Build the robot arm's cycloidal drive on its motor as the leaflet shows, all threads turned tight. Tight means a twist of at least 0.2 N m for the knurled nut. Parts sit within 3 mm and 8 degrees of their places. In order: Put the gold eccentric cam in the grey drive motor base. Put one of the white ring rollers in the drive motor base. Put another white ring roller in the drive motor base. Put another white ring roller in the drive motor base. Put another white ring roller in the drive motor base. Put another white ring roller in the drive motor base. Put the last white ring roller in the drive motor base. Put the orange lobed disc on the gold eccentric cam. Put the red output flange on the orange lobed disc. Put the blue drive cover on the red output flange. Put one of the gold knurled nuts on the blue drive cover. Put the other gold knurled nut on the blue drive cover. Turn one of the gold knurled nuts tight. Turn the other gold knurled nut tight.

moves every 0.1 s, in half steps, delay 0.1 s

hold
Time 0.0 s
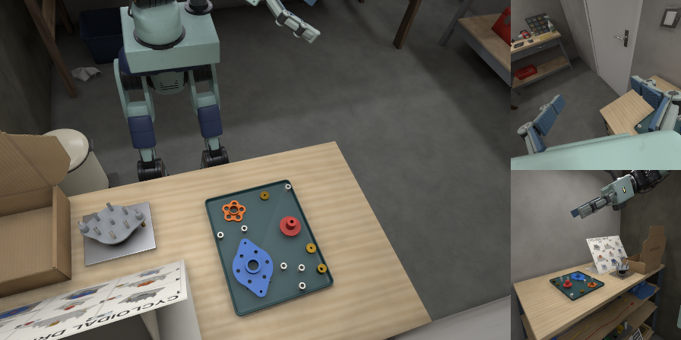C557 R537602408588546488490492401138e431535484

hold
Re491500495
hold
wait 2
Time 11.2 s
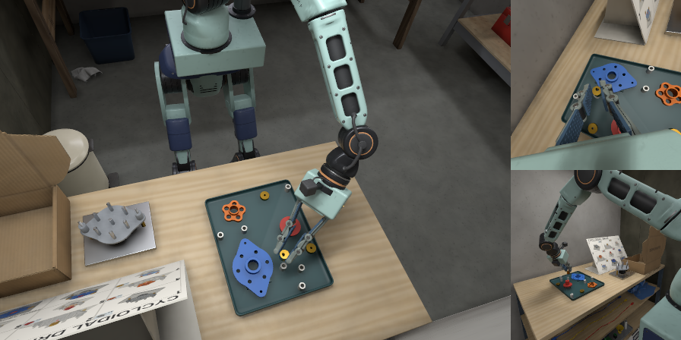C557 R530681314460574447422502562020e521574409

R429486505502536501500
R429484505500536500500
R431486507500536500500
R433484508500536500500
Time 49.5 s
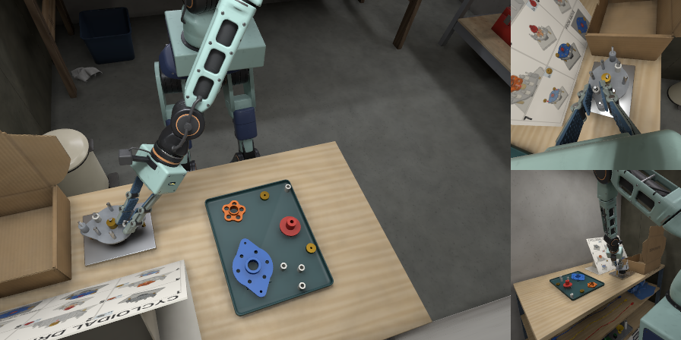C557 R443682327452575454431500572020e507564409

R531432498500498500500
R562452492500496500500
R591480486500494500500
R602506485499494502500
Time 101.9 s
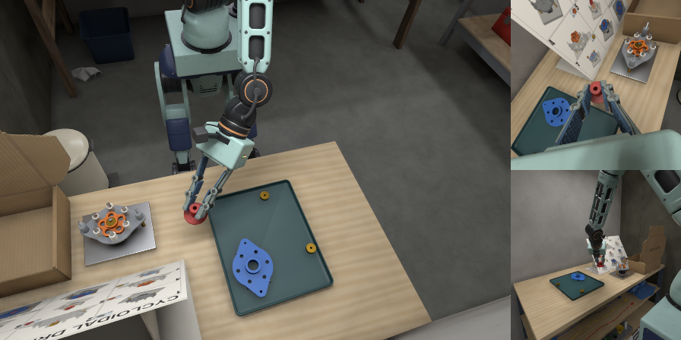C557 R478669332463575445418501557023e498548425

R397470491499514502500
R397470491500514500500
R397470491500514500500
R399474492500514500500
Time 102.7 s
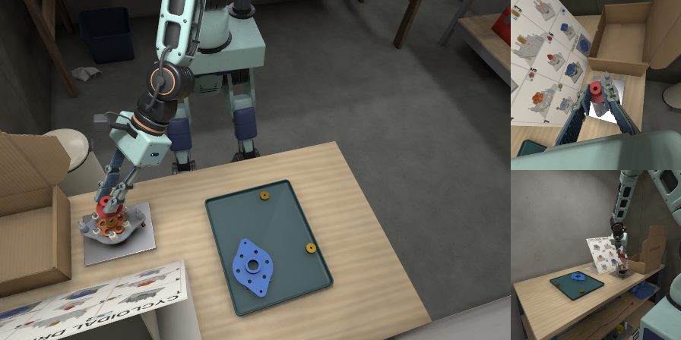C557 R436662328453574453431502572023e484547421

R499528502
R502510501
hold
hold
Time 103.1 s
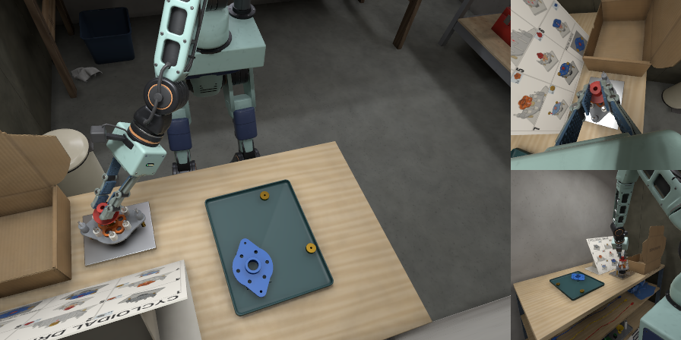C557 R434668328452574454431500573023e486550416

R500522500
R500542500e537530469
R501538498e538528474
R503520500e519516487
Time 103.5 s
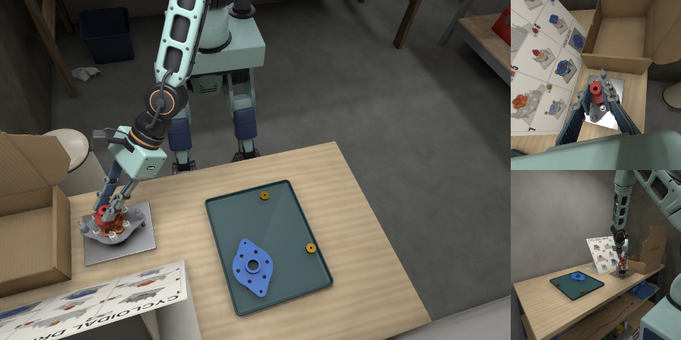C557 R434673329452575454431501573023e490553413

R499510502
R500508500
R500506500
hold
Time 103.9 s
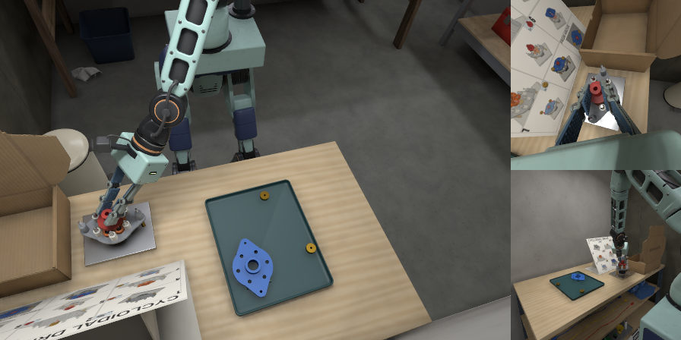C557 R434676329452575454431501573023e493556411

hold
hold
R500498500
hold
R498502499
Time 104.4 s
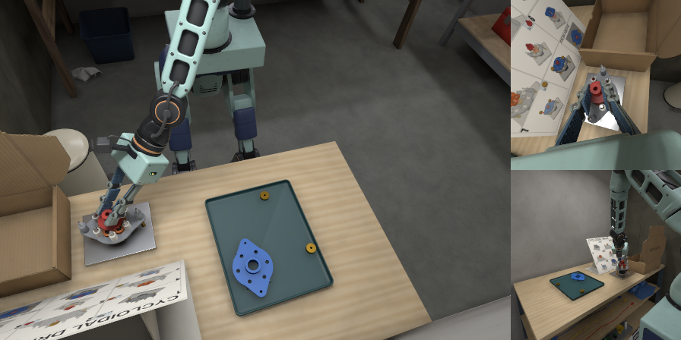C557 R434676329452575454431500573023e493556411

R498508499
hold
hold
R500504500500500500510
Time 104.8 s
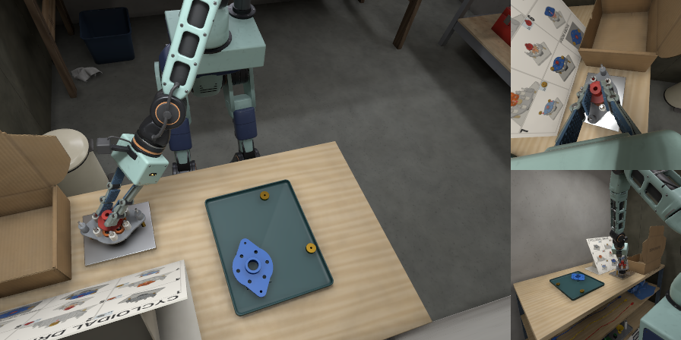C557 R434677329452575454431501573023e493556410

R500504500500500500507
hold
hold
R500498500
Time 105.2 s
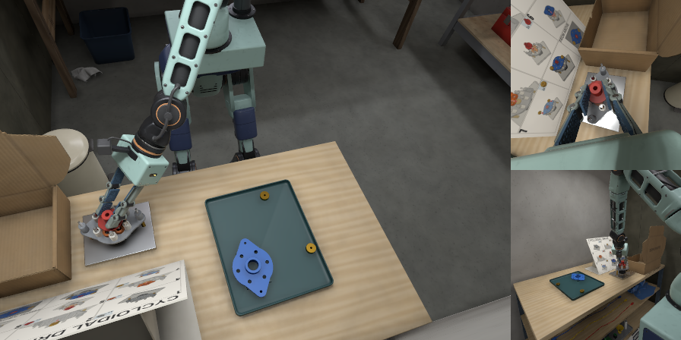C557 R434677329452575454431501573030e493557410

hold
hold
hold
R503468500
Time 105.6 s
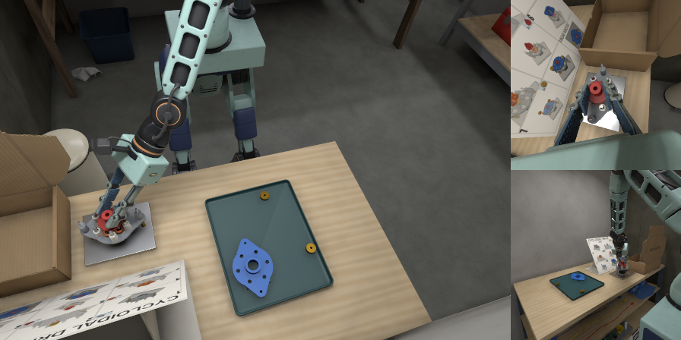C557 R434677329452575454431501573030e493557410

R513442498500498500500
R545452494500490500500
R578482486500480500500
R601504481500476500500
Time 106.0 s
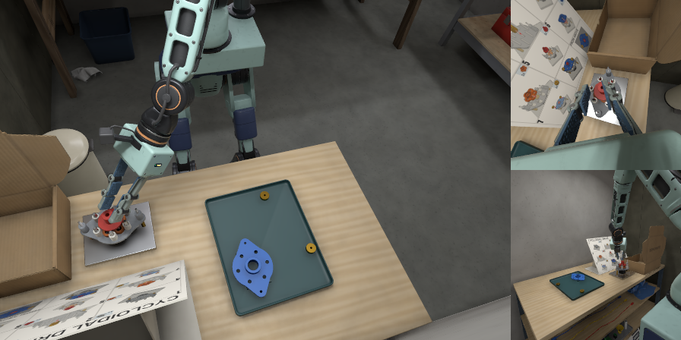C557 R440668327455574451427501569030e490551417

R603514481500476500500
R604518481500476500500
R605520479500474500500
R605520479500474500500
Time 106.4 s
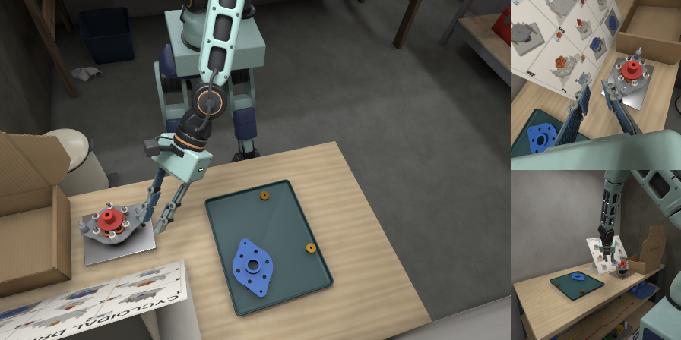C557 R463671323464574444416501554030e497551419

R606520481498474499500
R605518479498474499500
R605518479500474500500
R603518481500474500500
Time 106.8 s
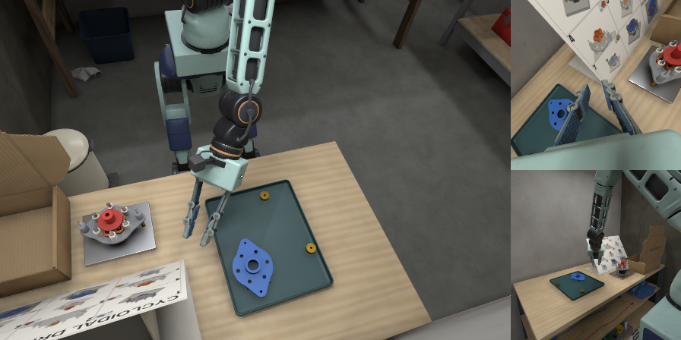C557 R486676319476574438407501537030e504554418

R605518482501474498500
R601518481501476498500
R594520483500478500500
R566530488498484499500
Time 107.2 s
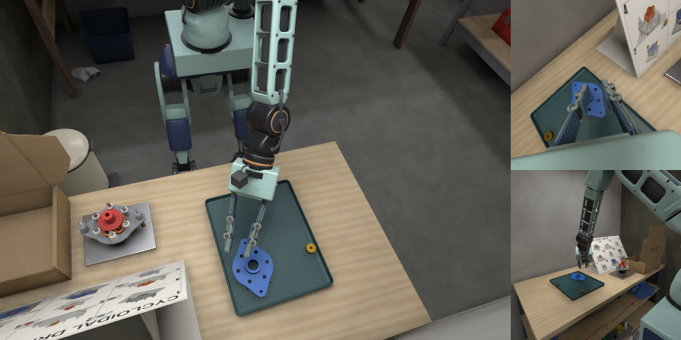C557 R508680315488575435402500519030e510559416

R535534493498490499500
R511524496
hold
hold
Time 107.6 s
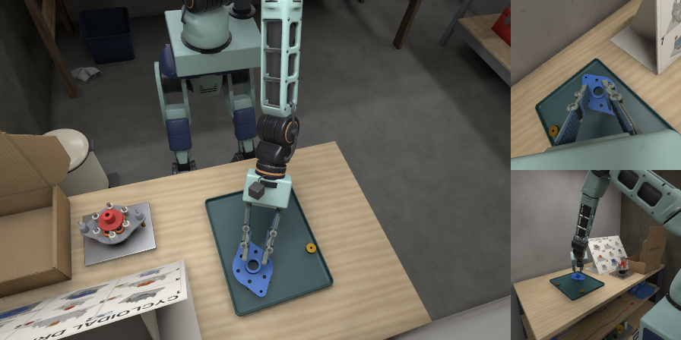C557 R515686314492574434401501513030e510563412

hold
hold
R500500500
R500506497500500500513
R500516494
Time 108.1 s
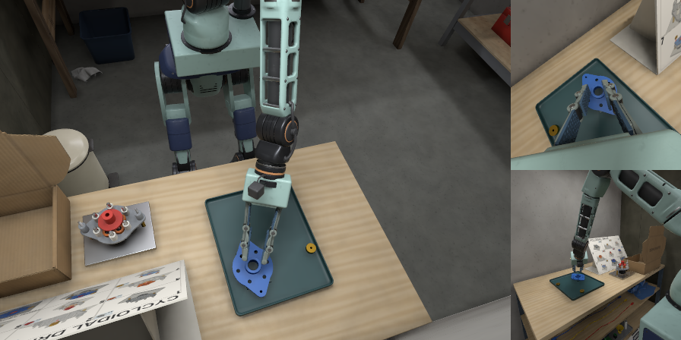C557 R515686314492574434401501513030e510563411

R498524493
R499526492
R499526492
R501526496
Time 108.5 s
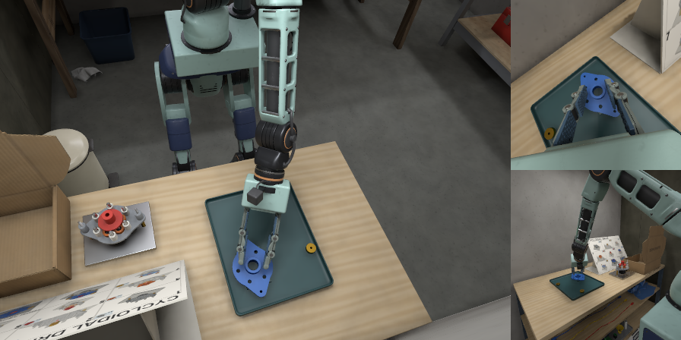C557 R515690313492575434401501513043e509566408

R500520500
hold
R500502500
hold
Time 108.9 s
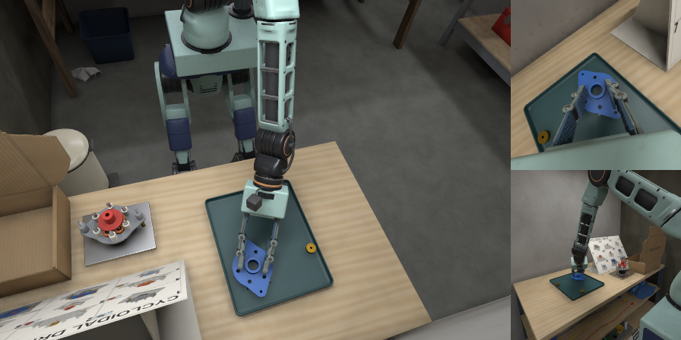C557 R515694312492574434401501513043e509568405

hold
R500500500501500498460
R500500500501500498460
R500500500500500500460
R500502500500500500462
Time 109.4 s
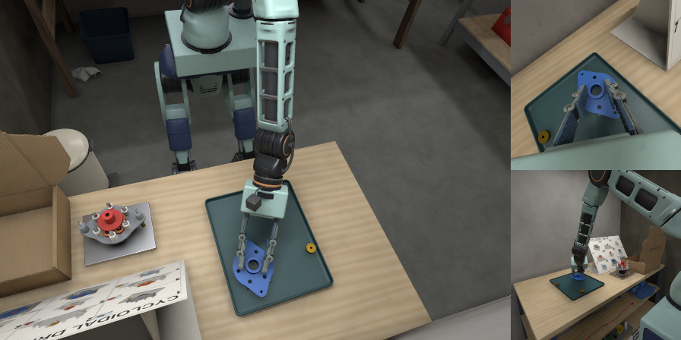C557 R515694312492575434401501513037e508568405

hold
hold
hold
hold
R492470501500504500500
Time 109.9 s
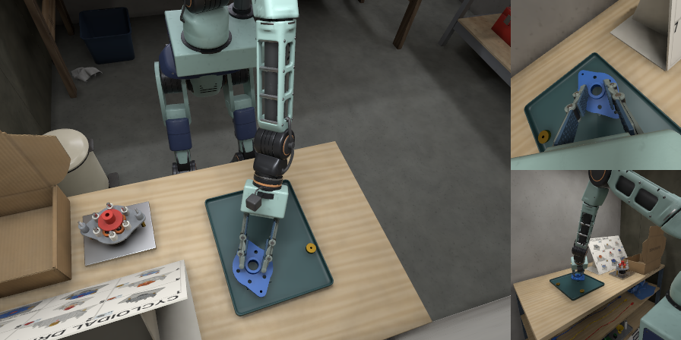C557 R515694312492575434401501513037e508568405

R482442503500510500500
R462444507500522500500
R445464508499532502500
R437474509499536502500
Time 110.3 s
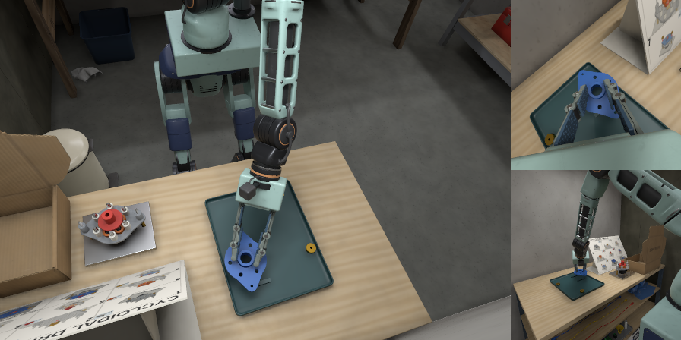C557 R509685313485575435403502524037e512564412

R434478512500538500500
R433480514502538501500
R433480514502538501500
R436480513500538500500
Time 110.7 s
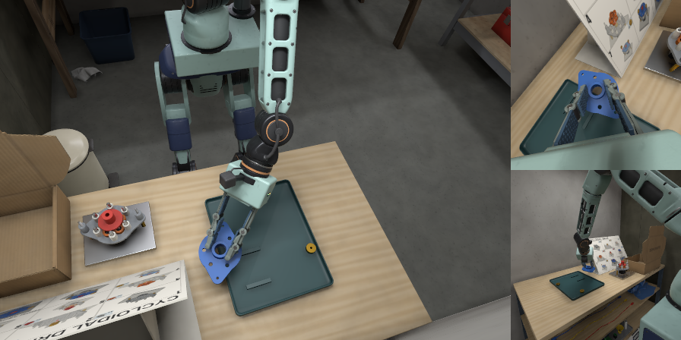C557 R495680315467574442413501550037e510561413

R436480513500538500500
R434480512502536501500
R434480512500536500500
R433480511500538500500
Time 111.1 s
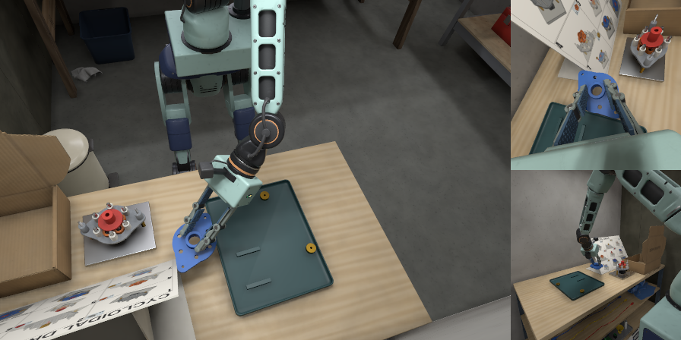C557 R480675318452574454431501572037e504560411

R436478511500538500500
R434480512499536502500
R436480513499536502500
R436480513502536501500
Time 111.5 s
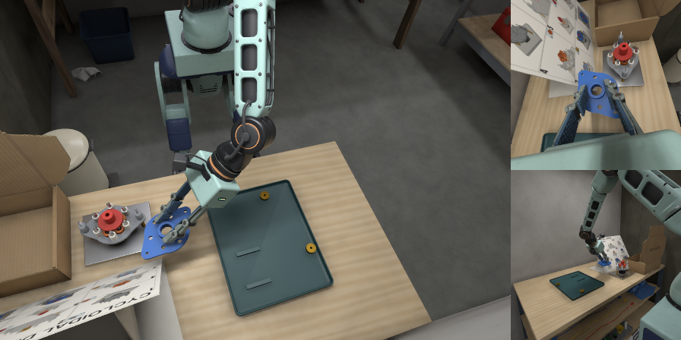C557 R466671321441574468453501588037e500560409

R434480512502536501500
R436480511499536502500
R437478512499538502500
R436478513500538500500
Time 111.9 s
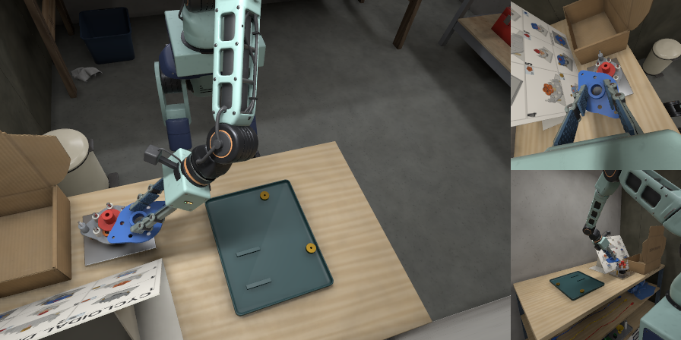C557 R452666323434574486480501598037e495562405

R436482513500536500500
R438490510500534500500
R444500510500532500500
R462522507499522502500
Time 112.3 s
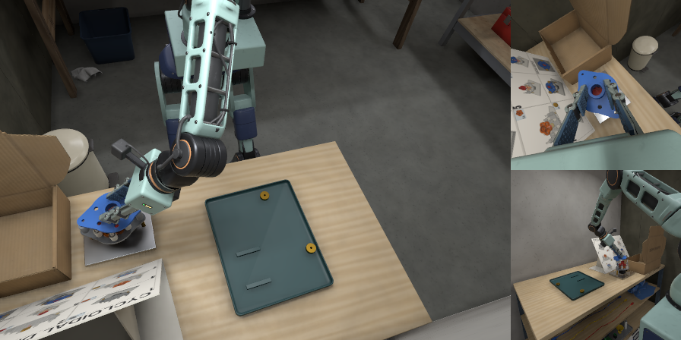C557 R438663326433574504507500600037e489566400

R482536506499510502500
R494526500
R497510500
R500500500500500500500
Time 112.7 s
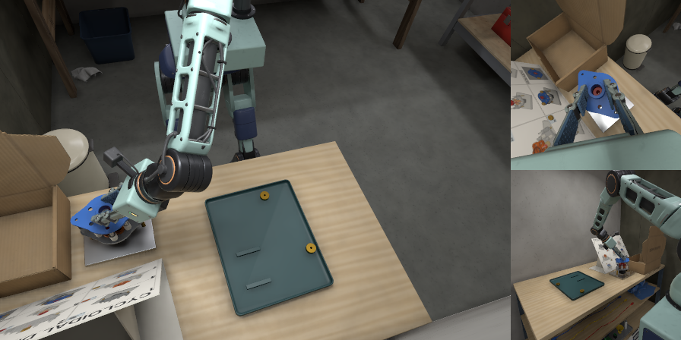C557 R434669326433574509515501599037e487571395

hold
hold
R500504500
R500508500500502500500
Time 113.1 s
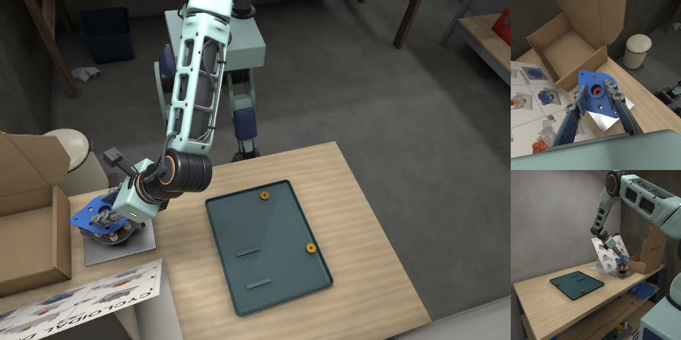C557 R434669327433574509515501599037e487571395

R500510500
R500508500
R500504500
hold
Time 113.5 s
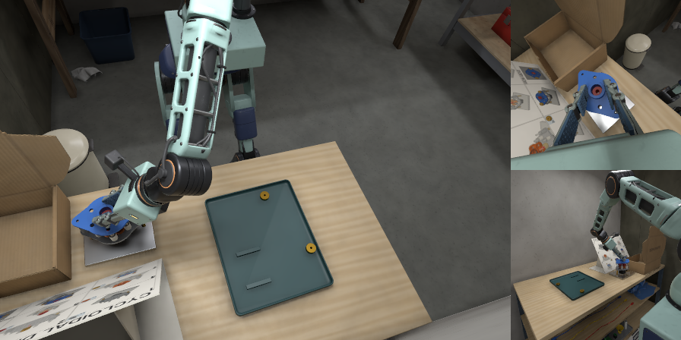C557 R434671327433574510516501599037e487572394

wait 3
R500504500
R500506500
R500506500
hold
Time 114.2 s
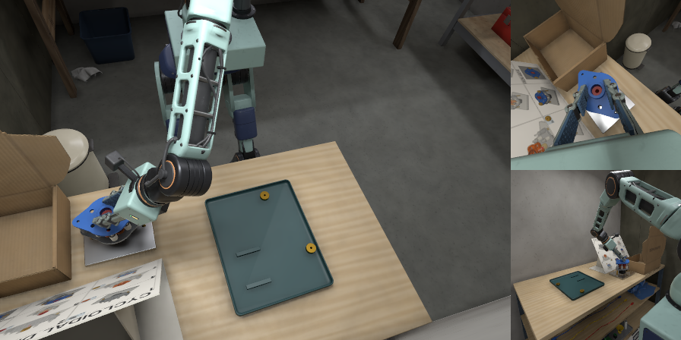C557 R434672327433574510516501599037e488573394

hold
hold
R500512500
R500522500
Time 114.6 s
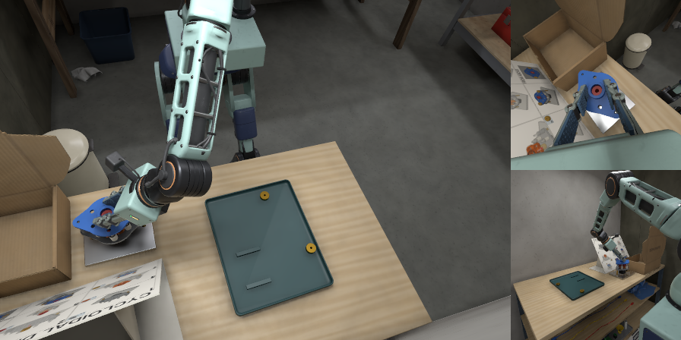C557 R434672327433574510516501599037e488573394

R500522500
R500514500
R500506500
hold
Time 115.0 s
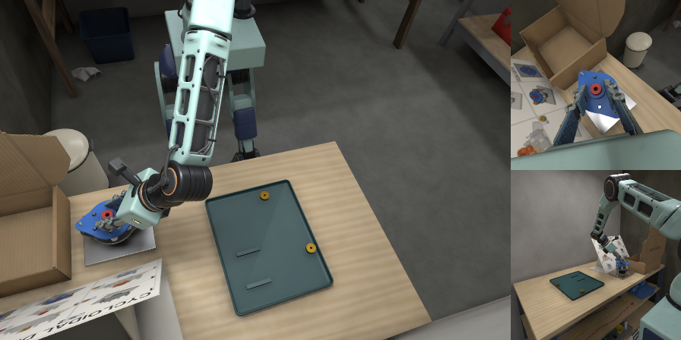C557 R434676327433574510516501599037e488575393

hold
R500504500500500500510
R500504500500500500504
hold
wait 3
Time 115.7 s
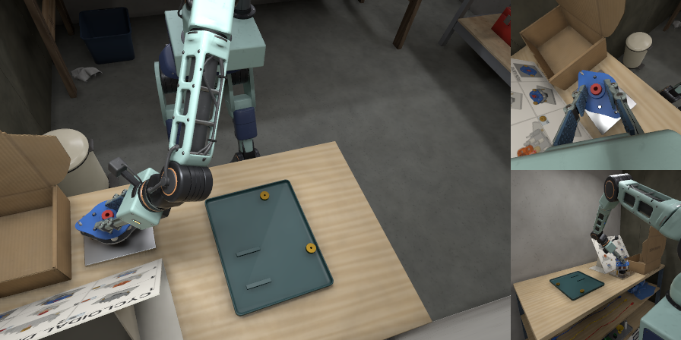C557 R434676327433574510516501599041e488575392

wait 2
R509474502503496503500
R521452503506492505500
R541458504511486512500
R559484505516480519500
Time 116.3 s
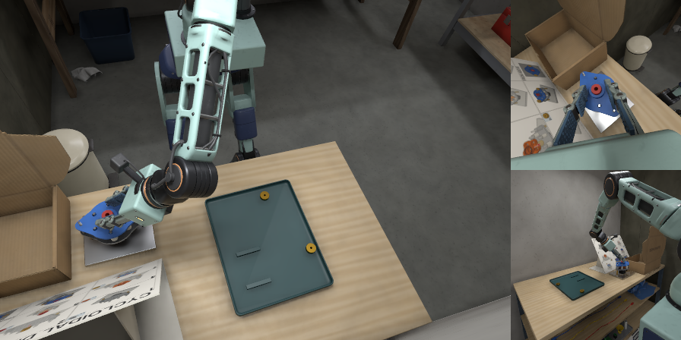C557 R436671327432572509513499599041e489573394

R567496505519476521500
R567498505519474521500
R564500505517474520500
R566500504516476521500
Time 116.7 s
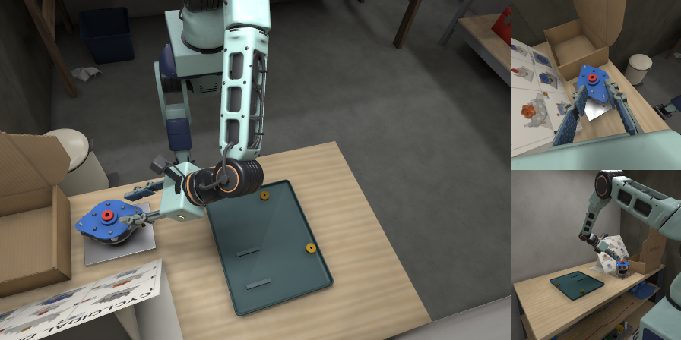C557 R449668328421561505496487599041e501575396

R564502499516476521500
R562506492519476521500
R558510481519476521500
R554516470517474520500
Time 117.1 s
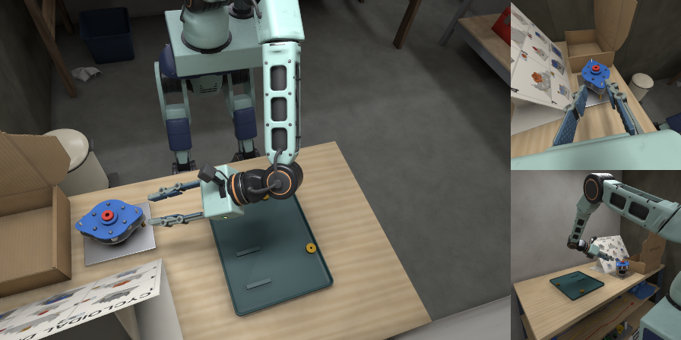C557 R463669328412547496481473594041e512580398

R546524455517476520500
R538530440516478519500
R526538427513480516500
R514538425510482513500
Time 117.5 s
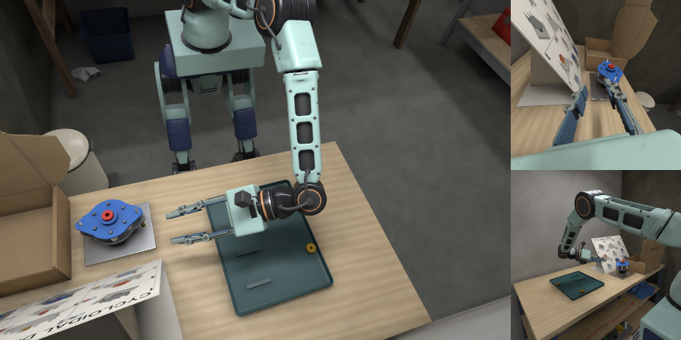C557 R474674318408535485470457585041e519595395

R504534437506486508500
R499526452505490504500
R499512473
hold
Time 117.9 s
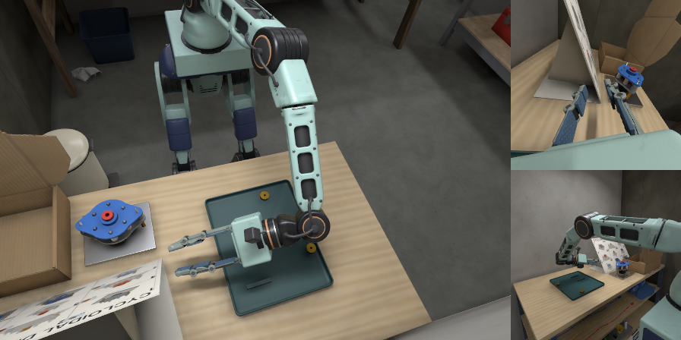C557 R476681305407529478466449579041e518612390

hold
R498500499
hold
R496500499499500502483
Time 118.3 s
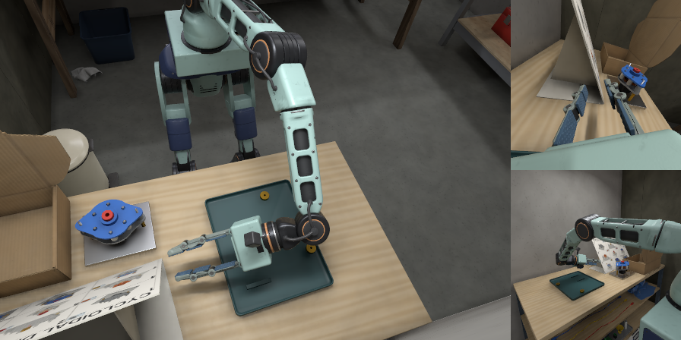C557 R476682304407529477465449579041e518612390

R483498498
R469498497498500499500
R464498493
R469500490
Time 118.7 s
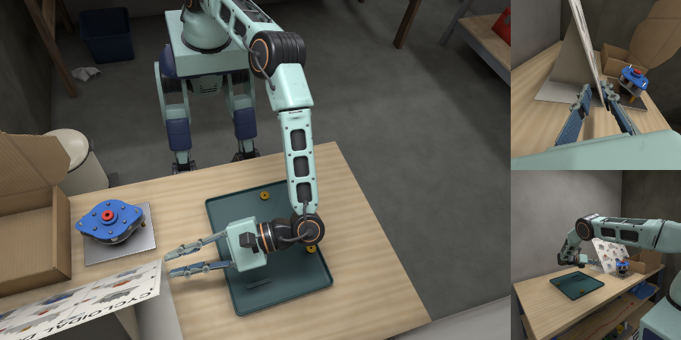C557 R472681303407529477465450579024e517611389

R484502491
hold
R500500500
hold
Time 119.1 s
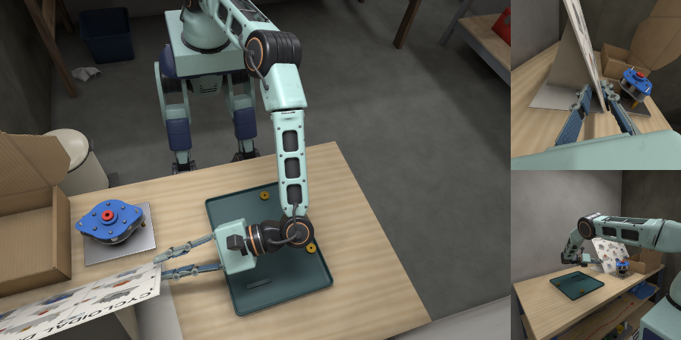C557 R468681302407529477465450579024e515611388

hold
R493500496
R485500495
R488500495
hold
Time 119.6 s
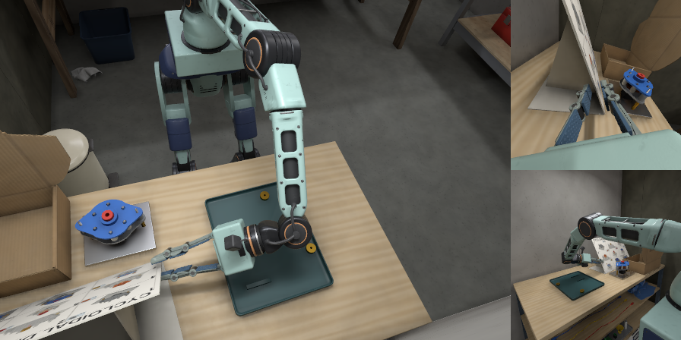C557 R466681301407529477465450579024e514611388

R500500500
hold
R500500500500500500476
hold
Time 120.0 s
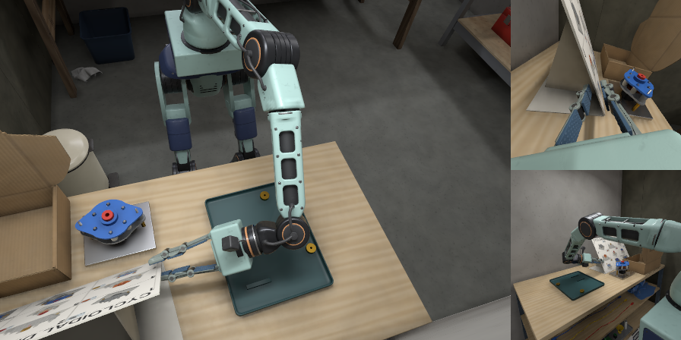C557 R466681301407529477465450579024e514611388

hold
hold
hold
hold
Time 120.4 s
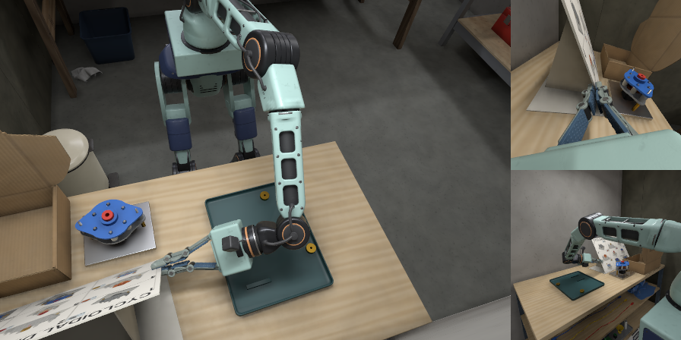C557 R466681301407529477465450579002e514611388

hold
hold
R507500501
R513500503
R522500505
